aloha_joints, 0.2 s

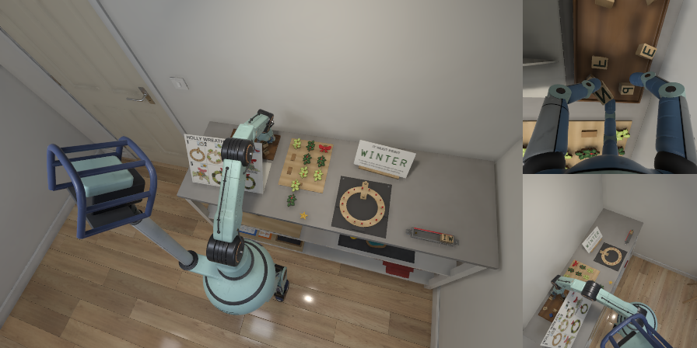R joints -2 49 74 16 47 14, 643 69 936, 12 21 -97, 92 -38 3, 43, tips 0 -24 147, 36 20 147, -20 12 146. Torso joints 316. Base. Camera -190 -395 2266, 41 27 -87, 27 -95 -17
[-0.028, 0.853, 1.284, 0.279, 0.819, 0.238, 0.30, 0.000, -0.024, 0.147, 0.036, 0.020, 0.147, -0.020, 0.012, 0.146, 0.316, 0.000, 0.000, 0.000]

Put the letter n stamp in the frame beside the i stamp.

[0.056, 0.813, 1.333, 0.234, 0.809, 0.411, 0.19, 0.000, -0.016, 0.144, 0.036, 0.020, 0.147, -0.013, 0.002, 0.142, 0.316, 0.000, 0.000, 0.000]
